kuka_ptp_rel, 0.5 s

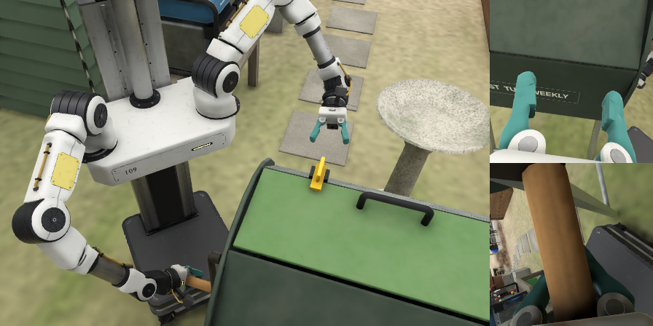R joints 37 100 31 90 19 27 96, 350 -34 594, -9 80 -60, 50 -49 -72, 0. L joints 112 48 43 118 -139 -68 -152, 308 396 940, 75 -63 -22, -66 -73 -18, 72. Torso joints 608. Camera 885 -153 1673, -60 31 -74, 45 89 0

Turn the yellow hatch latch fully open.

R: PTP_REL {A1 0.16, A2 0.38, A3 0.10, A4 -0.29, A5 0.12, A6 0.52, A7 -0.14}
R: GRIP(70.6)
L: PTP_REL {A1 0.06, A2 -0.02, A3 -0.01, A4 0.06, A5 -0.02, A6 -0.04, A7 -0.06}
